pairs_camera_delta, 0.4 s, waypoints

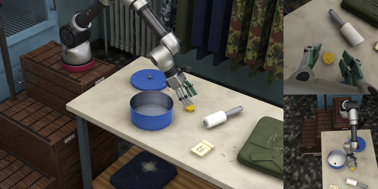R 223 16 1985, 58 76 30, -29 54 -79, 66. Camera 1194, 0 -83 -56

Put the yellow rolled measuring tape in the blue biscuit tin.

position x=+10 y=+32 z=+16 rotation rx=+0.0 ry=-0.3 rz=-0.1
